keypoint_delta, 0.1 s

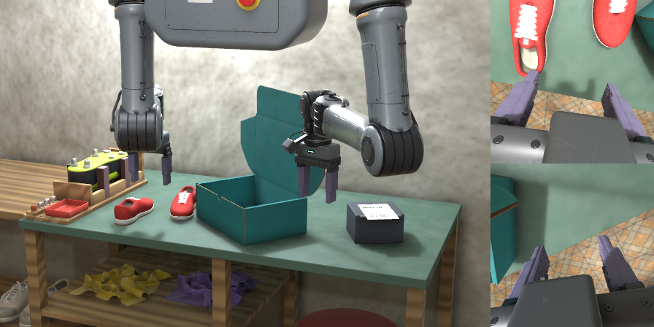R 166 523 1734, 2 100 3, 77 0 -64, 64. L -245 544 1947, 0 100 -1, 95 -1 -33, 81. Base. Camera 669, 0 25 97, 100 0 0

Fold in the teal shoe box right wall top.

R458499517508499505488501502 L459509524498501503498499501 B500500500
